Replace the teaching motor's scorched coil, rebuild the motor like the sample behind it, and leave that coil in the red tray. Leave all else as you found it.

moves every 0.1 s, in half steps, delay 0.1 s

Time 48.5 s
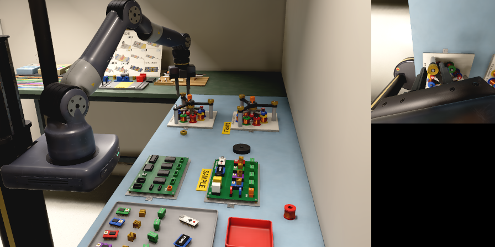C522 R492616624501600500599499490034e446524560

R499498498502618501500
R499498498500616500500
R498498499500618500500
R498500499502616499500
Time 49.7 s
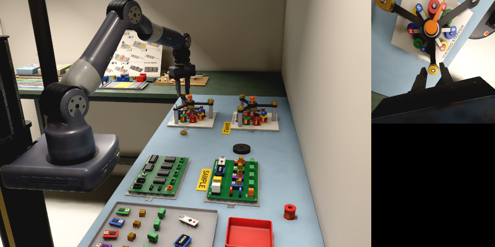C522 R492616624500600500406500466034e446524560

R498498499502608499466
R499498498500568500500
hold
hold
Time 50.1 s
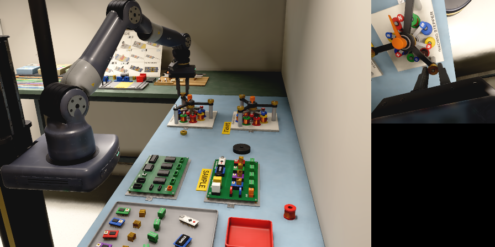C522 R492616624500600500402500518025e446524561

R499498498500492500500
R499498498500450500500
R499498498500406500500
R499498498500388500500
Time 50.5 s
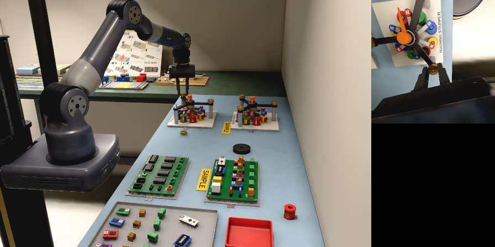C522 R492616624500600500402500480025e446524560

R499498498500384500500
R499498498498384501500
R499498498498382499500
R499498498498380499500
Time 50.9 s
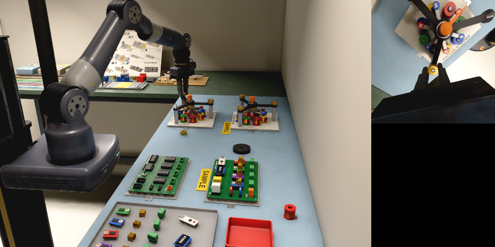C522 R492616624500600500453500412025e446524560

R499498498498384501500
R499498498498384501500
R499498496498382501500
R499498496498384499500
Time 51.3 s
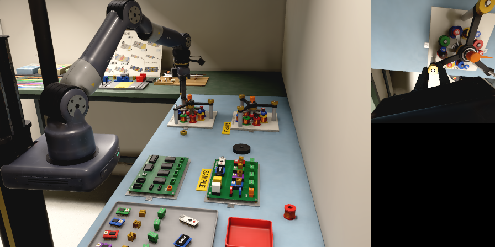C522 R492616624500600501539501408025e446524560

R499498496498382499500
R499498496498382499500
R499498496498382499500
R499498496498382499500
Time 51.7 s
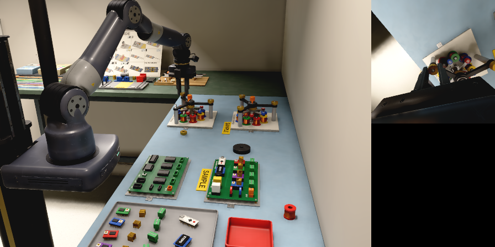C522 R492616624500600501596500474025e446524560

R499498496498384499500
R499498496498384499500
R499498496499382498500
R499498496499382498500
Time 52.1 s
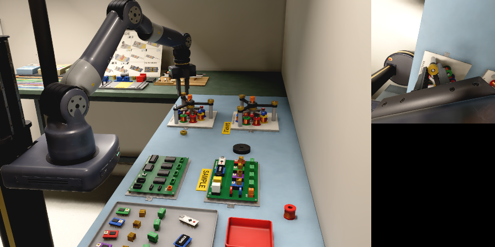C522 R492616624499600500581500558025e446524560

R499498496499384498500
R499498496499382498500
R499498498499382498500
R499498498499384498500
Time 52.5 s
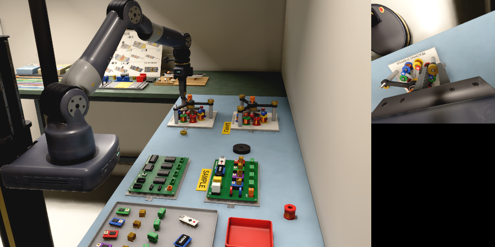C522 R492616624500600500505500600025e446524560

R499498498499392498500
R499498498499434498500
R499498498499486498510
R499498498499544498509
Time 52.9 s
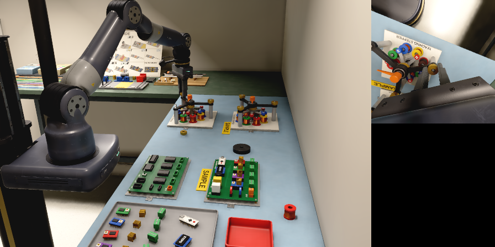C522 R492616624500600500457500590025e446524560

R499498498500592500500
R499498498502614499500
R499500498502618499500
R499498498500616500500
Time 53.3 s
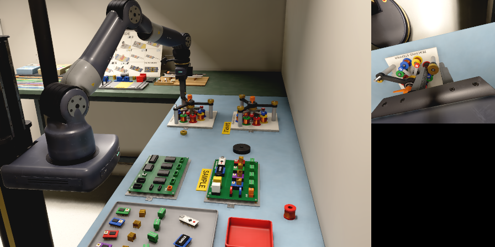C522 R492616624500600501533499594034e446524560

R499498498500618500500
R498498499500618500500
R497500497502616499500
R499500498502618499500
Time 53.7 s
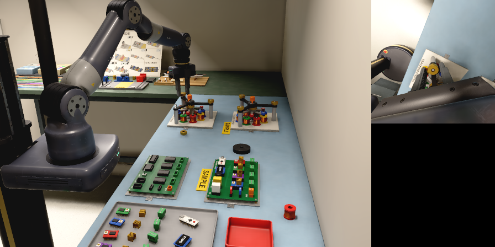C522 R492616624501600500594499534034e446524560

R499498498502618499500
R499498498500618500500
R499498498501618502500
R499498498502618501500
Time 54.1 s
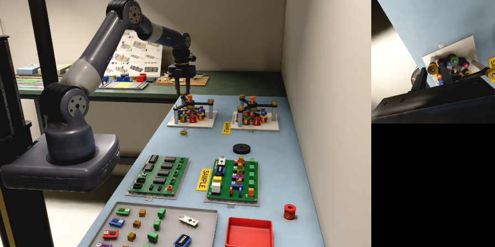C522 R492616624500600500585500447034e446524561

R499498498502618499500
R498498499502618499500
R498498499500618500500
R499498498500618500500
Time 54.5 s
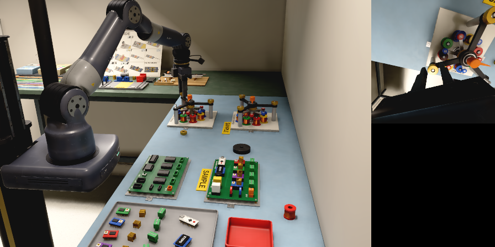C522 R492616624500600500512500401034e446524560

R499500498502618499500
R499500498502616499500
R499498498502616499500
R498498499502616499500
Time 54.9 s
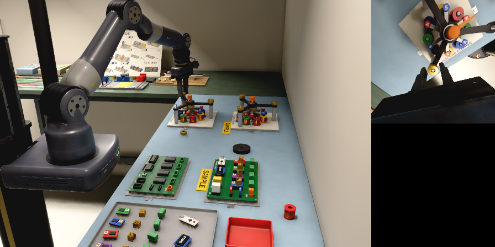C522 R492616624501600500431500428034e446524560

R498498499502618499500
R499498498500618500500
R499498498500608500466
R499498498502568499500
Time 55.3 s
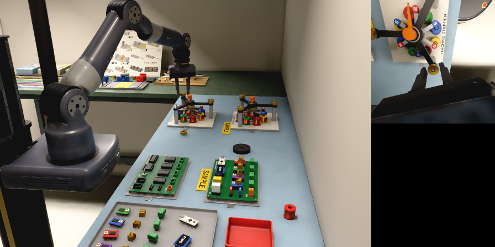C522 R492616624500600500400500507032e446524561

hold
hold
R499498498500500500500
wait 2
R499498498500450500500
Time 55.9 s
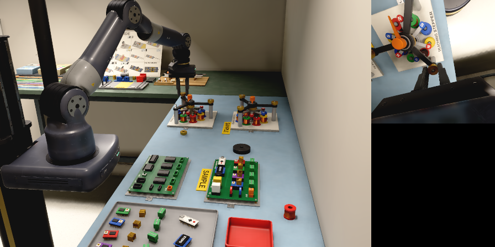C522 R492616624500600500402500518024e446524560

R499498498500400500500
R498498499498384501500
R498498499498384501500
R498498499500384500500
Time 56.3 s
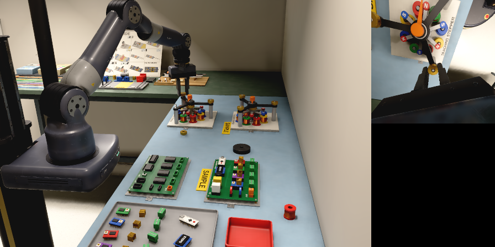C522 R492616624500600500413500450024e446524560

R497498497500382500500
R497498497498382501500
R497498497498384501500
R497498497498382501500
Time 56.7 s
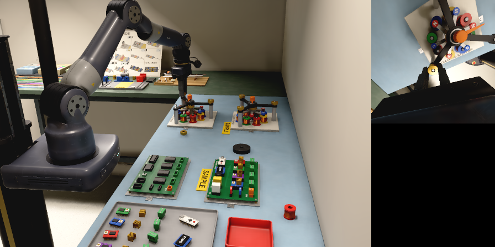C522 R492616624500600501485501401024e446524560

R497498497498382499500
R497498497498382499500
R497498495498382499500
R497498495498384499500
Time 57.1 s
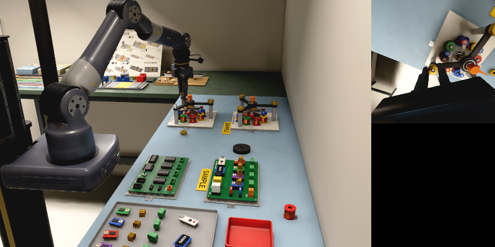C522 R492616624500600501567500426024e446523560

R497498495498382499500
R497498495498382499500
R498498494498384499500
R498498494498384499500
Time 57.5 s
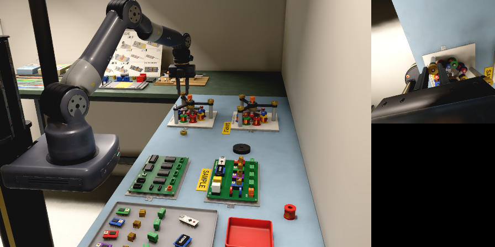C522 R492616624500600501600500506024e446523560

R498498494498382499500
R498498494498382499500
R498498494498384499500
R499498496498382499500
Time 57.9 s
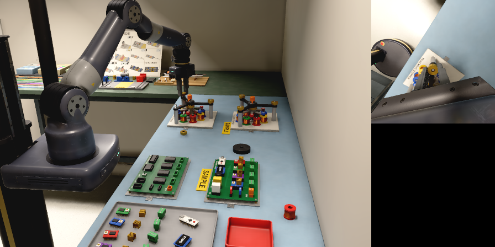C522 R492616624500600501557499582024e446523560

R499498496498382499500
R499498496498382499500
R499498496498390499500
R499498496498432499500
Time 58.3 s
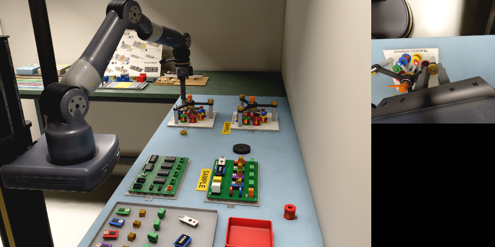C522 R492615624500600501473500596024e446523560

R499498496500486500510
R499498496500546500509
R499498498500594500500
R498498499500614500500
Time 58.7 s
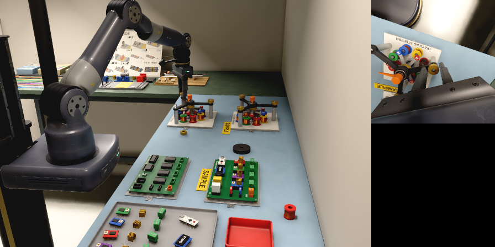C522 R492615623500600501479499598033e446523560

R498498499500618500500
R499498498500618500500
R499500498500616500500
R499500498500616500500
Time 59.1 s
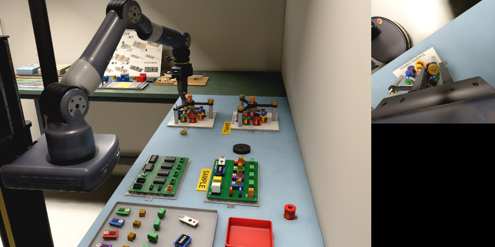C522 R492615623500600500563500578033e446524560

R499498498502618499500
R499498498502618499500
R498498499500618500500
R498498499500618500500
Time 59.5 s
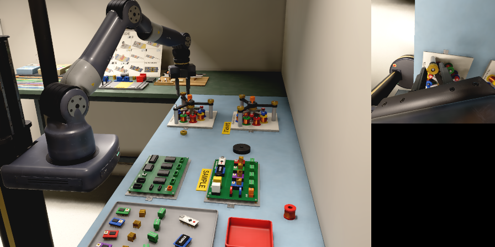C522 R492615623500600500600500500033e446524560

R499498498502618499500
R499498498502616499500
R499498498502616499500
R499498498502618499500
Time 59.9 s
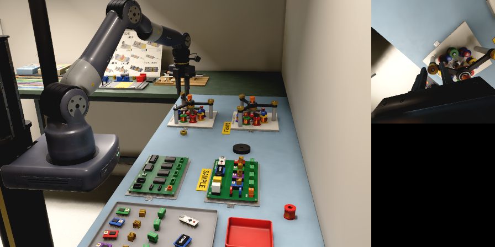C522 R492615624501600500563500422033e446523560

R499498498502618501500
R499498498502618501500
R498500499500616500500
R498500499500618500500
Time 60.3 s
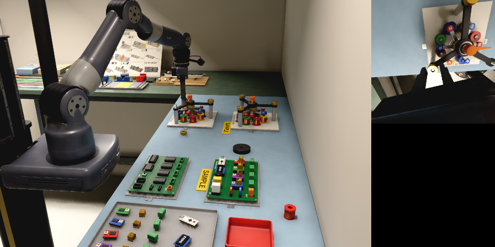C522 R492615624500600500478500402033e446524560

R499498498502616499500
R499498498502618499500
R499498498502618499500
R498498499500616500500
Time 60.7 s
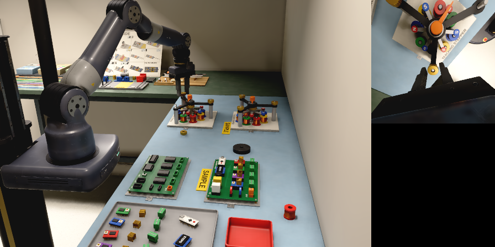C522 R492615624500600500410500456033e446524560

R498498499500610500467
R499498498502566499500
R499498498502522499500
hold
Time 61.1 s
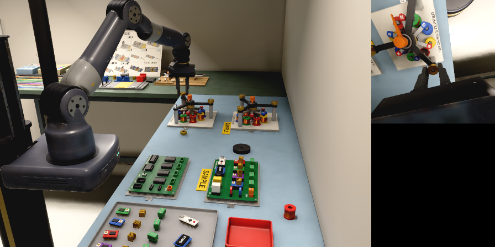C522 R492615624500600500401500517025e446523560

R499498496500492500500
R499498496500450500500
R499498496498406501500
R499498496498386501500
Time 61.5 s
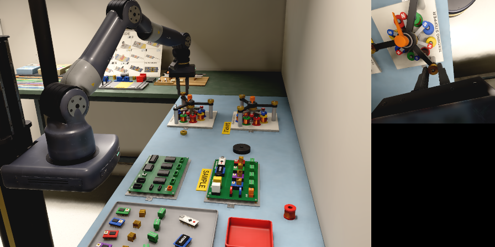C522 R492615624500600500400500492024e446524560

R497498497498382501500
R497498497498382501500
R497498497498382501500
R497498497498380499500
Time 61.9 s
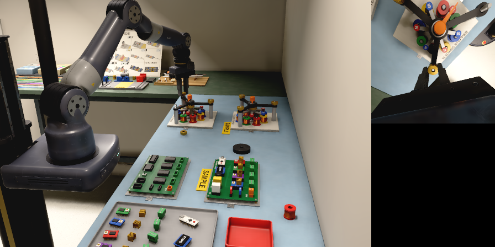C522 R492615624500600500443500418024e446523560

R499498496498382499500
R497498497498382501500
R497498497498382501500
R497498497498382499500
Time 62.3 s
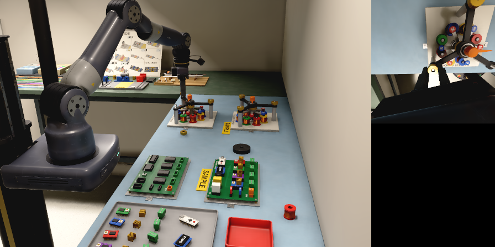C522 R492615624500600501529501404024e446523560

R499498496498384499500
R499498496498382499500
R499496496498382499500
R499496496498382499500
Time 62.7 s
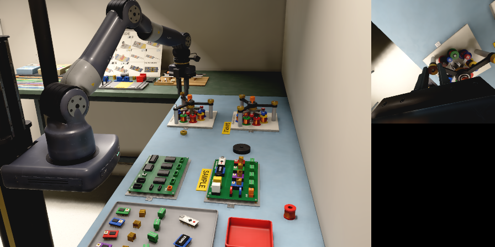C522 R492615624500600501593500462024e446523560

R499494496498382499500
R499494496498382499500
R499492496497384497500
R499492496499384496500
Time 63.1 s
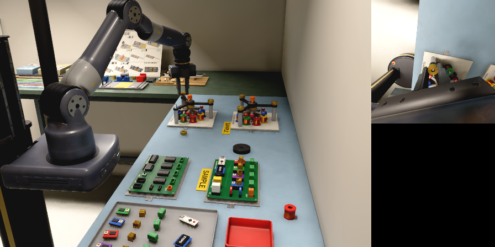C522 R492615624499600501587500549024e446524560

R499490496499382498500
R499492496498382499500
R499498498498382501500
R498498499498382501500
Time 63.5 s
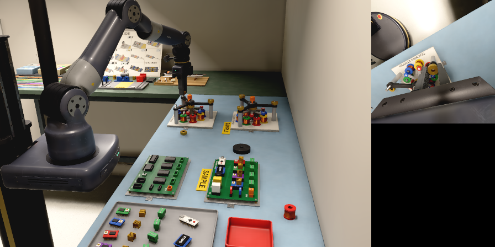C522 R492614624501600500517500599024e446523560

R499498498500390500500
R499498498500432500500
hold
hold
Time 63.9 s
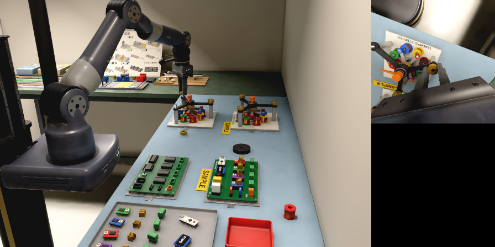C522 R492614624500600500455500589024e446523560

hold
R498486499
R498474494500504500500
R503458479500522500500
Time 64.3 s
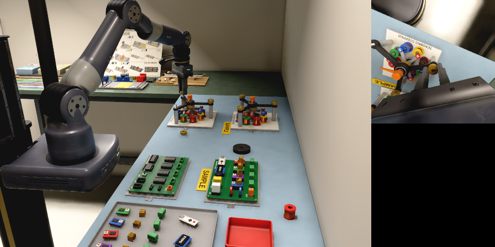C522 R492612624500600500455500589024e445522559

R510448460500546500500
R516462434502574499500
R521482409500598500500
R525498398500608500500
